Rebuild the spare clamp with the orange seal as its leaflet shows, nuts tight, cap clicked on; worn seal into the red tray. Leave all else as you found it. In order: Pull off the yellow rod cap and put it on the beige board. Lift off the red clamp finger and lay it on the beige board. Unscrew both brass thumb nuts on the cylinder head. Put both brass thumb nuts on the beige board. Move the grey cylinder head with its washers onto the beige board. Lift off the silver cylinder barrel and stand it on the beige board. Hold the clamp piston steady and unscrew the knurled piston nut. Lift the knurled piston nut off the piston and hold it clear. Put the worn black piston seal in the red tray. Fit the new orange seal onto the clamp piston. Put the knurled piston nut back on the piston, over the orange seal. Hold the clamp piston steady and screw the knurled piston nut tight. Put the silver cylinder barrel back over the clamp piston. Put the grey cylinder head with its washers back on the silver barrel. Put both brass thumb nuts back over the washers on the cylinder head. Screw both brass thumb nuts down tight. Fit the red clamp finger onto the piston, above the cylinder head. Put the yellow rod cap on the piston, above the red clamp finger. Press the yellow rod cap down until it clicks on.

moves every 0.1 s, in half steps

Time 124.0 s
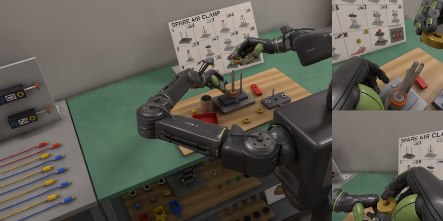C539 R546671528420551468452477585026t515526624i521562624m504572626r488563621l473565610e672639507 L535697528573568498497500400033t515486625i515421626m506457574r490459566l479461560e469657436

R464532481 L458460485e488486476
R490534492 L458460476500500504500
R501518496 L452458463499496513500
L447458450499492519500
R501498498 L441462437499492523500
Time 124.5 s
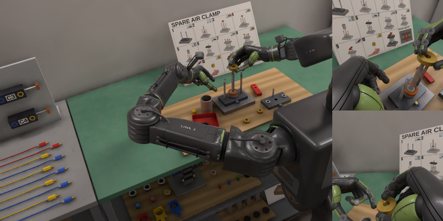C539 R544677526419550470454476585026t515526624i521562624m504572626r488563621l473565610e669650510 L521687519565576501501500400033t515486625i515421626m506457574r490459566l479461560e464649424

L440466430500492526500
L442468431498492527500e488466428
L449470440498492525500
L460474454499494519500
L474484468499496513500
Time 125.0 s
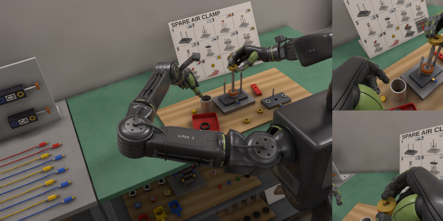C539 R543677526419550470454476585026t515526624i521562624m504572626r488563621l473565610e669650511 L506680503548588505509501400033t515486625i515421626m506457574r490459566l479461560e461643405

L489492485
hold
hold
hold
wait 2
R503498497 L503496497
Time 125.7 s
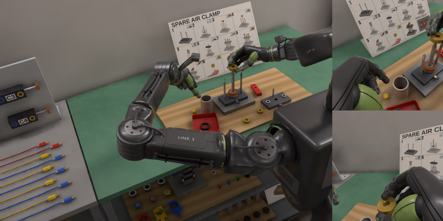C539 R543677526419550470454476585026t515526624i521562624m504572626r488563621l473565610e669650511 L505680502547588505509500400033t515486625i515421626m506457574r490459566l479461560e461643403

hold
hold
hold
Lt502499500i500498500
Lt524486499i501489500m500500511r500500502
Lt547464489i504464491m498480541r499496528l500502509
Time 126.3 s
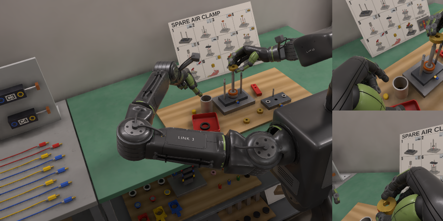C539 R543677526419550470454476585026t515526624i521562624m504572626r488563621l473565610e669650511 L505680502547588505509500400029t530479625i516413626m506457582r490460568l479461560e461643403

Lt550443472i507450481m497430548r495460553l494486536
Lt525433457i508454476m499398517r490408535l484446542
Lt493442459i508472481m501417489r493403501l478421517
Lt485467476r498438478l485437493
Lt491488490i503495494m500489491l496471485
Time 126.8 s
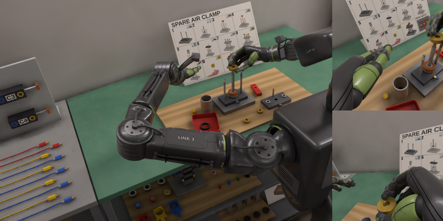C539 R543677526419550470454476585026t515526624i521562624m504572626r488563621l473565610e669650511 L505680502547588505509500400029t560399575i526358599m505352608r482359601l459386593e461643403

Lt494496498i501497496m500493494r501494494l502491493
R503500499501502498500 L509498504503502503500t496498500i500498497m500495495l501493493
R501506498502502494500 L530494516512506507500t496498500
R501514498502502494500e493488501 L552492532521512513500t498500501m500498497
R500518500501502496500e492502503 L569490547529516518500t499500500i500498497m500497497
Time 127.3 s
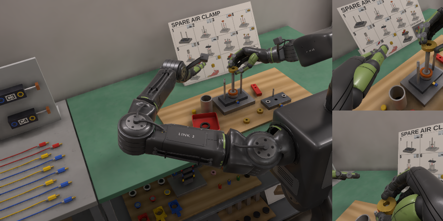C539 R543680526420553472454477586026t515526624i521562624m504572626r488563621l473565610e668649511 L512679508541590512502512401028t555396575i526358600m504348604r482355597l460377585e461641407

R501522498 L583488557535518521500
R503524499 L586488559537520519500e521476565
R503528499 L586488559539520520500m500499498e526480569
R503532499 L585488556539520522500m500500499
R503542499 L577490550536518519500m500501500
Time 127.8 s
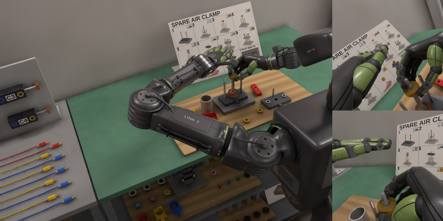C539 R543688526420553472454477586026t515526624i521563624m504572626r488563621l473565610e668656512 L535676525527589537479543412029t555396575i526359600m504346601r483355597l460377585e467636425

R503548499 L560490539529514514500
R501552498 L539494527520510510500
R501548498 L519496512
R500536496t500506499m500494498
R501518496t500501500m500499500
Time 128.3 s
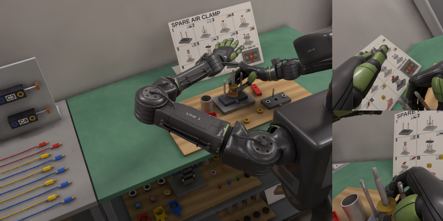C539 R543700526420553472455477586027t515526624i521563624m504572626r488563621l473565610e668668511 L542675530525586545471551419029t555396575i526359600m504347602r483355597l460377585e470640433

R501504498t500498500i500502500m500502500r500502500l500502500
R501498498t500496500i500504500m500504500r500504500l500504500
R501502498498498499500t500492500i500510501m500508500r500512500l500512500
R501512503491494501500t500492500i500510501m500505500r500513500l500513500
R500514504488494504500t500495500i500508501m500501500
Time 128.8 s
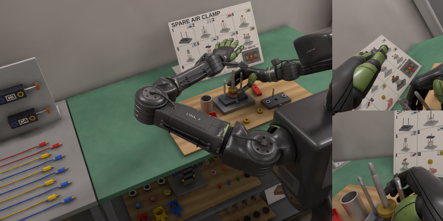C539 R543702527421551468452480586044t515517624i521573625m504580626r488575621l473578610e668669511 L542675530525586545471551419029t555396575i526359600m504347602r483355597l460377585e470640433

R499508502492496503500i500504500r500504501
Ri500503500
hold
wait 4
R500498500 L498500499
hold
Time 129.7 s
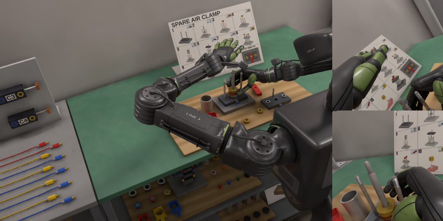C539 R543703527420550466452482586046t515516624i521577625m504578626r488578622l473580610e667669511 L542675530525586545471551419029t555396575i526359600m504347602r483355597l460377585e470640433

R499498497
hold
hold
L512512503
L527530509
L540548514
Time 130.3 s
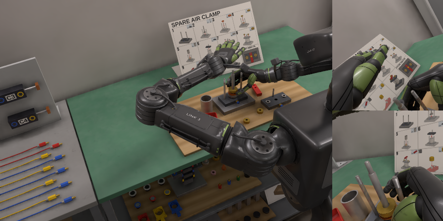C539 R543703527420550466452482586046t515516624i521577625m504578626r488578622l473580610e667669511 L544679531525586545471551419029t555396575i526359600m504347602r483355597l460377585e471643436

L545558516
L536556512e514548534
L522548505
L511538500
L504532500
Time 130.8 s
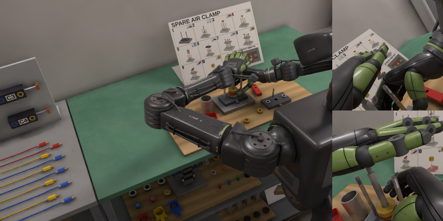C539 R543703527420550466452482586046t515516624i521577625m504578626r488578622l473580610e667669511 L552693535525586545471551419029t555396575i526359600m504347602r483355597l460377585e474656444

L501520498
hold
hold
hold
L501500498
L501506498502500501500
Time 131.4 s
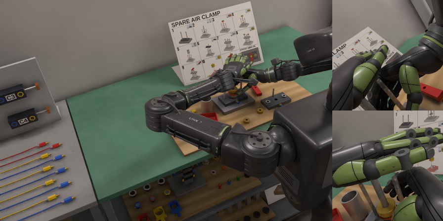C539 R543703527420550466452482586046t515516624i521577625m504578626r488578622l473580610e667669511 L552696535525586545471551419029t555396575i526359600m504347602r483355597l460377585e474659444

L501510498
L501512498
L500512500
L500516500
L498520499
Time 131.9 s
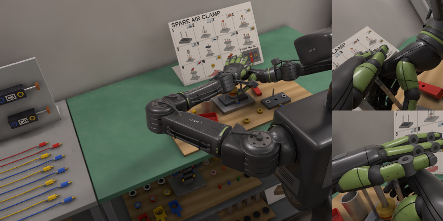C539 R543703527420550466452481586046t515516624i521577625m504578626r488578622l473580610e667669511 L552698535524585546471552420029t555396575i526359600m504347602r483355597l460377585e475661445

L498524499
L497528501
L497534501
L497536501
hold
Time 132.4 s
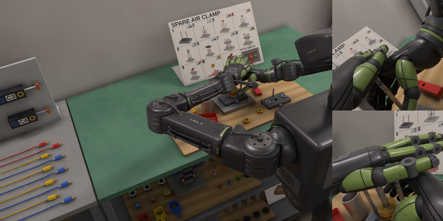C539 R543703527420550466452481586046t515516624i521577625m504578626r488578622l473580610e667669512 L552698535523586546470551420029t555396575i526359600m504347602r483355597l460377585e475661445

hold
R515502510498504506500t500502500m500499499r500498500l500498500 L499536502
R530502521496508509500t500507499i500498500m500497499 L500540500
R523502533t500502500i500500501m500499500 L500542500
R502498538t500506499i500497500m500498500 L500542500499500493500
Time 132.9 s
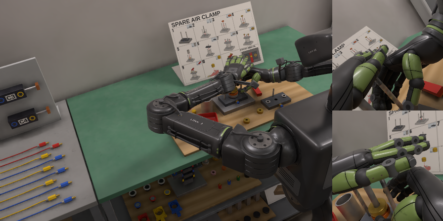C539 R548703531417546468456481588041t515520624i521576625m504576625r488576622l473578610e671673509 L552699535522586546469551420029t555396575i526358600m504347602r483355597l460377585e475661445

R480500518t500498500i500499500m500499500
R468500494
R458502481 L500544500
R453502472t503502501
R474504464t503508501e489520500
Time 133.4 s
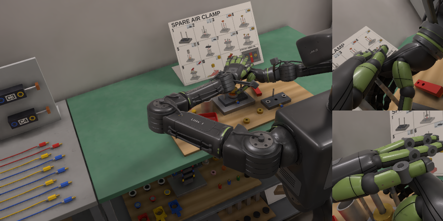C539 R541703529417546467455481587048t514512624i521575625m504575625r488576622l473578610e665674511 L552699535523586546469551420029t555396575i526358600m504347602r483355597l460377585e475660445

R507504455t502509500e522516489
R533502472t500503500e536508485
R543500500e541496484
R545500507497500501500t499499500e541490484
R539500509m500490498r500498499
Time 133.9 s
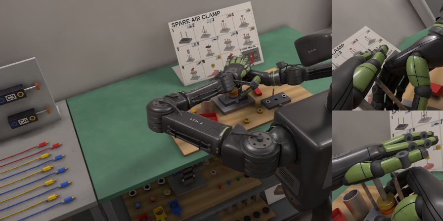C539 R548703525417546468456481588045t515519625i521576625m504582626r488576622l473578610e673675508 L552699535522586546469551420029t555396575i526358599m504347602r483355597l460377585e475660445

R509500536m500490498
R476498564m500492498
R463498543m500499500
R464500503m500503501
R460502482
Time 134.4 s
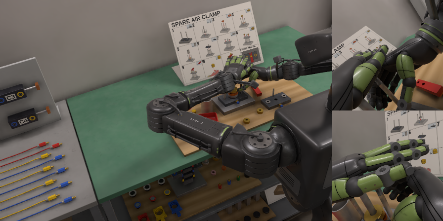C539 R545703532417545468456481588045t514514624i521575625m504573625r487575621l473578610e668672511 L552699535522586546469551420029t555396575i526358599m504347602r483355597l460377585e475660445

R454504475
R476504464t502509500
R509502456t501510499
R535502473t500504500
R544502498t500499500
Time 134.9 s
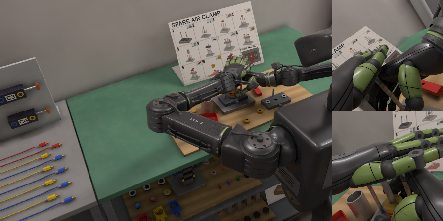C539 R543703524417546468456481588043t515520624i521575625m504581627r487579622l473578610e668677509 L552699535522586546469551420029t555396575i526358599m504347602r483355597l460377585e475660445

R545502507m500494498 L499544502
R537500509m501490498
R509498536m501490498
R476498564m501492499
R463500543m500499500
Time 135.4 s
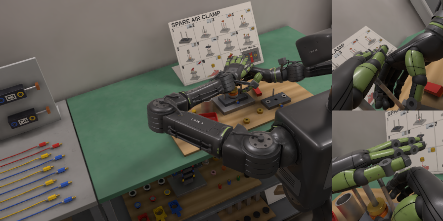C539 R548703531417545468456481588040t515518624i521575625m504573625r487576621l473578610e671673509 L552699535522586546469551420029t555396575i526358599m504347602r483355597l460377585e475660445

R464500505m500502501
R462500482t500501500m500503501e470508510
R456502476t501506500e468514509
R477504465t501509500e492520499
R509504456t501509500
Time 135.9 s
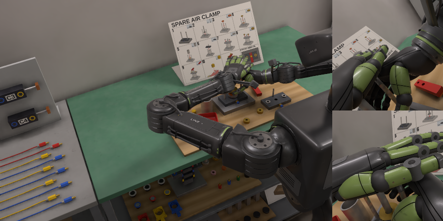C539 R540703527417546468455481588043t515517625i521575625m504575626r487576621l473578610e665675511 L552699535523586546469551420029t555396575i526358599m504347602r483355597l460377585e475660445

R533502472t500503500
R544502498t499500500
R545502507t499498500
R539500509m500491498r500498500
R508500538m500490498
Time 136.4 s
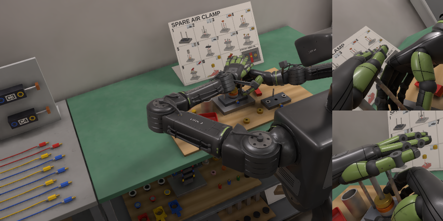C539 R550703525417545468456481588044t515519625i521576625m504580626r487576621l473578610e674675507 L552699535522586546469551420029t555396575i526358599m504347602r483355597l460377585e475660445

R478498565m500491498
R463500543m500498499 Li501498497
R462500502m500502500
R460500482
R456502476t502506500
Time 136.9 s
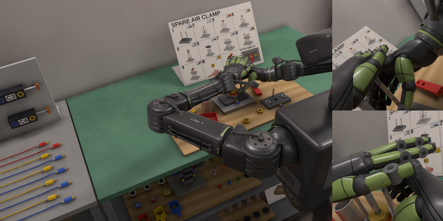C539 R543703531417545467455481587049t513511625i521575625m504574625r487575621l473578610e666674511 L552699535522586546469551420029t555396575i527358600m504347602r483355597l460377585e475660445

R477504465t502510499e492520499 Li500498497
R509504456t502510499e522514489
R533502472t501503499
R544502498t500499500
R550502509
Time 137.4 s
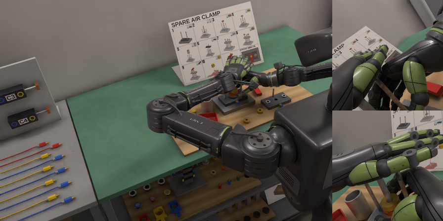C539 R545703524417546468456481588044t516520624i521575625m504584627r487577622l473578610e670676509 L552699535522586546469551420029t555396575i527359600m504347602r483355597l460377585e475660445

R546500508m500490498
R526500504m500490498
R507500503m500494499
Rm500500501
hold
Rm500502500
hold
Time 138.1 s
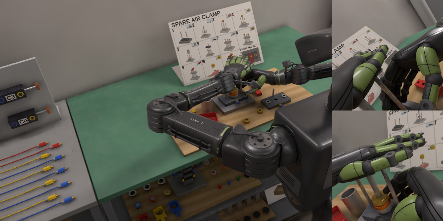C539 R552703525417545468456481588041t515519624i521575625m504575625r487576621l473578610e676675507 L552699535522586546469551420029t555396575i527359600m504347602r483355597l460377585e475660445

R499502504m500501500
R499504508
hold
hold
hold
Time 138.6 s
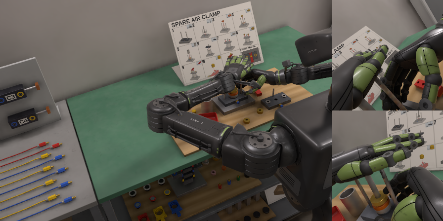C539 R552704526417545468456481588042t515519624i521575625m504575625r487576621l473578610e676675507 L552699535522586546469551420029t555396575i527359600m504347602r483355597l460377585e475660445

R479500537
R461498564
R458498541
R463500500
R460502482
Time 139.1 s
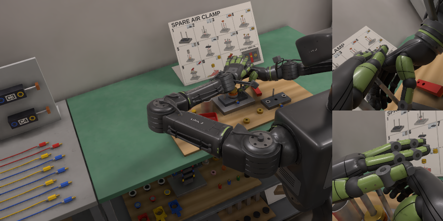C539 R544703532417545467455481588049t513512624i521575625m504575625r487575621l473578610e668673511 L552699536522586546469551420029t555396575i527359600m504347602r483355597l460377585e475660445

R452504474t502505501
R474504464t502511501
R507504455t501512500
R535502473t500505500
R546500499t499500500
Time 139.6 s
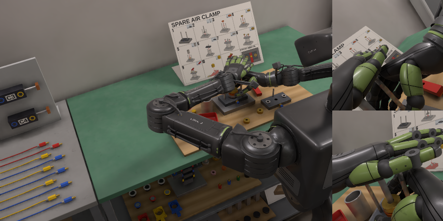C539 R544703524417546468456481588042t516521625i521575625m504581627r487577622l473578610e668677509 L552699535522586546469551420029t555396575i527359600m504347602r483355597l460377585e475660445

R545502507t499498500
R537502511m500492498
R508500538t500498500m500492498
R478498565m500493498
R463498543m500499500
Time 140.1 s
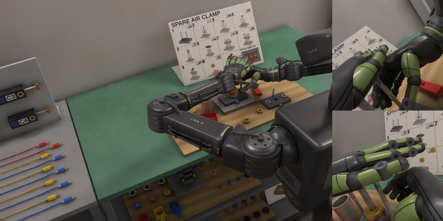C539 R547703533417545468456481588041t515518625i521575625m504573624r487576621l473578610e671674509 L552699535522586546469551420029t555396575i527359600m504347602r483355597l460377585e475660445

R462500504m500502501
R460502482e470508510
R454504475t502507499
R477504467t501511499
R509504456t500512499
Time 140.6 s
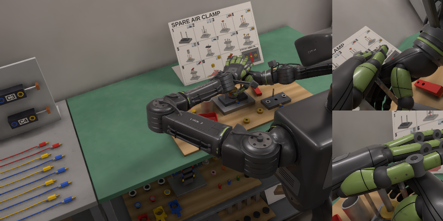C539 R540704526417546468456481588042t516518624i521575625m504575625r487575621l473578610e664675511 L552699535522586546469551420029t555396575i527359600m504347602r483355597l460377585e475660445

R535502473t500505500
R544502498t499499500
R542502508
R537500511m501492498
R508498538m501491498
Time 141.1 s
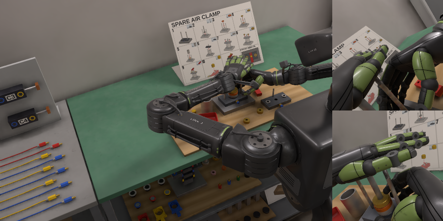C539 R550704526417545468456481588042t515519624i521575625m504576625r487575621l473578610e674676507 L552699535522586546469551420029t555396575i527359600m504347602r483355597l460377585e475660445

R478498565
R463500543m499500500
R462502502m500502500 L500546500
R460502482
R452504474t502505500
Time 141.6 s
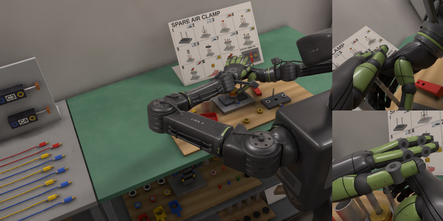C539 R542703530417545467455481587050t514510624i521575625m504575625r487575621l473578610e666674511 L552699535522586546469551420029t555396575i527359600m504347602r483355597l460377585e475660445

R473504465t502510500e489520500
R508504458t502511500e522516489
R535502473t500505500
R544502498t499500500
R543502506t499498500
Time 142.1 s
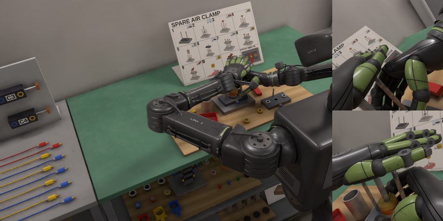C539 R546704525417546468456481588043t515520624i521575625m504582626r487576621l473578610e670677509 L552699535522586546469551420029t555396575i527359600m504347602r483355597l460377585e475660445

R537500511m500491499
R508498538m500492499
R478498565m500493499
R463500543m500499500
R462502502m500502500
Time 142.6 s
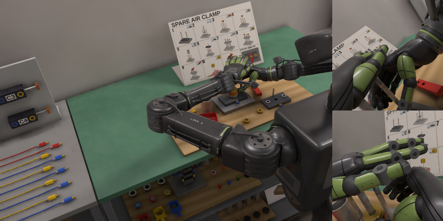C539 R545704533417545468456481588044t514515624i521575625m504573625r487575621l473578610e669673510 L552699536522586546469551420029t555396575i527359600m504347602r483355597l460377585e475660445

R460502482
R454504475
R473504465t502510500
R507504455t502511500e522516489
R535502473t501505500
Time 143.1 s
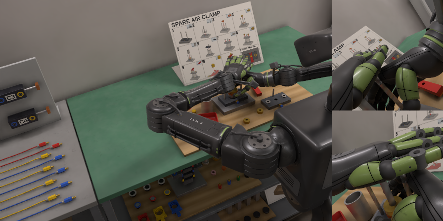C539 R542704524417546468456481588041t516520624i521575625m504578626r487577622l473578610e666677511 L552699535522586546469551420029t555396575i527359600m504347602r483355597l460377585e475660445

R544502498t499500500
R545502507t499498500
R537500511m500491499
R508498538m500491499
R478498565m500493499
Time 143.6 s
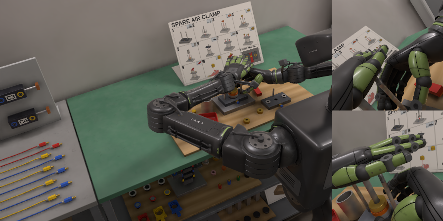C539 R549704530417545468456481588040t515519624i521575625m504573625r487575621l473578610e673675508 L552699535522586546469551420029t555396575i527359600m504347602r483355597l460377585e475660445

R463500543m500500499
R462502502m500502500
R460502482m500503500
R454504475t502506500m500502501
R475504466t501510500
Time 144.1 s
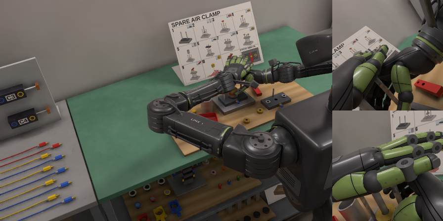C539 R540704529417545467455481587047t515513625i521575625m504575625r487575621l473578610e664675511 L552699535523586546469551420029t555396575i527359600m504347602r483355597l460377585e475660445

R507504455t501511500
R533502472t500505500
R543500500t499500500
R547502511t500498500m500495498
R546502508t500498500m500492498
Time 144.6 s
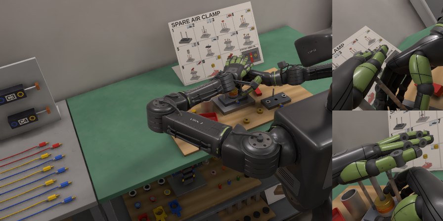C539 R549704525417545468456481588043t515519624i521575625m504579626r487576621l473578610e673677508 L552699535522586546469551420029t555396575i527358600m504347602r483355597l460377585e475660445

R528500505m500492498
Rm500497500
R499502504m500501500
hold
R496500505501498498500t500498500i500502500m500503500r500502500l500502500
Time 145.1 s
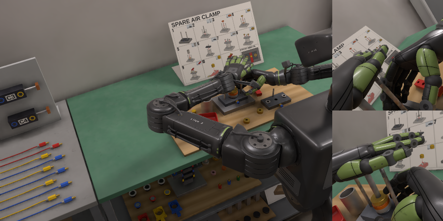C539 R552704526417546468456481588042t515519624i521575625m504575625r487576621l473578610e676676506 L552699535522586546469551420029t555396575i527358599m504347602r483355597l460377585e475660445

R484498517502492494500
R472498527504482491500t500498500
R471498525503466493500
R474498516501452496500e434432529 Le500550496
R475498507500448500500e427460525
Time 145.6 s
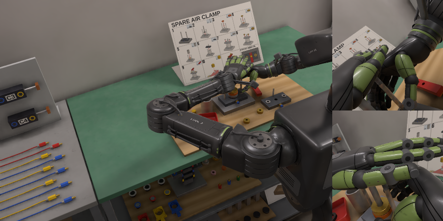C539 R546704529432550446431481570045t515517624i521577625m504577625r487577621l473580610e664661513 L552699535522586546469551420029t555396575i527358599m504347602r483355597l460377585e475660445

R476502501501448498500
R481498499500458500500 Li500498497
R486500498498468499500t500507500i500494500m500495500r500494500l500496500
R492500499498482499500t500513500i500488500m500489500r500488500l500490500
Ri500488500m500489500r500489500l500490500
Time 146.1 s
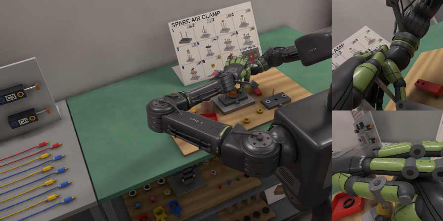C539 R543704528451550428413482547033t515522625i521569625m504570625r487569621l472573610e647658517 L552699535522586546469551420029t555396575i526359600m504347602r483355597l460377585e475660445

Rt501507498i500499499m500501499r500498500l500496499
Rt502521493i499496498m500499498
Rt504534487i499490496m501494497l500502500
Rt504535486i499487496m501492497
R495498507t503535486i500488496m501486496r500497500l500497500
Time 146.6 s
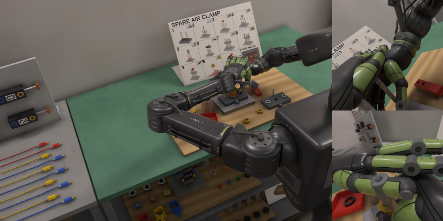C539 R544704527451550428413482546025t516527623i520562623m504573625r487569622l472572609e648658517 L552699536522586546469551420029t555396575i526359600m504347602r483355597l460377585e475660445

R495498507500504500500m500484496r500496500l500495500
R495498507502512501500
R496498505502520501500t503535486
R499498504500530500500t502536485r501495499
R500500504499538502500
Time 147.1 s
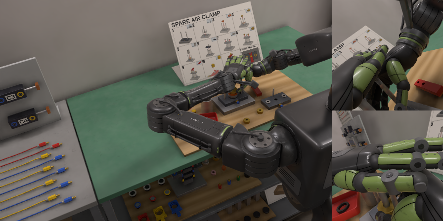C539 R543704527440550438422482560024t516527624i521560623m503571625r487565622l472567609e653658516 L552699535522586546469551419029t555396575i526359600m504347602r483355597l460377585e475660445

R500500504499542502500
R500500504498542499500
R500500504498542499500
R501502503500542500500m501486495r500495498
R503502503500542500500
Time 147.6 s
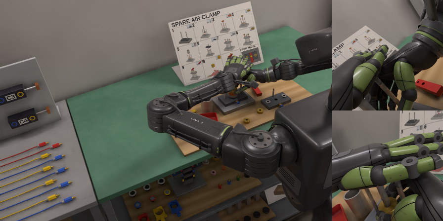C539 R543704526421550464449481584023t516528623i521559623m504572626r487567622l472567609e665667512 L552699535522586546469550419029t555396575i526359600m504347602r483355597l460377585e475660445

R503502503500542500500
R502502505500542500500t501533486m501485494
R502502505498542499500e492546493
R502502505500536500500
R504502506500526500500
